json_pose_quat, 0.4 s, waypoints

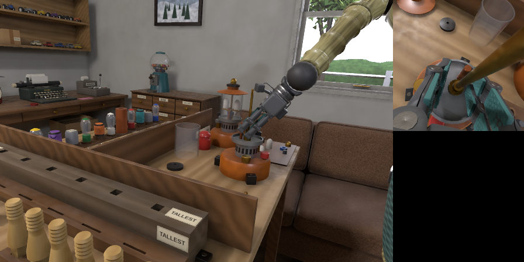R 600 -32 145, 55 28 -78, 45 -89 0, 35. Camera 170 702 358, 64 -72 -27, -73 -68 5
{"arm": {"position": [0.600, -0.032, 0.145], "rotation": [0.076, -0.918, -0.221, -0.319], "gripper": 0.035}}

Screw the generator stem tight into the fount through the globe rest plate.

{"arm": {"position": [0.601, -0.033, 0.139], "rotation": [0.078, -0.918, -0.221, -0.319], "gripper": 0.000}}
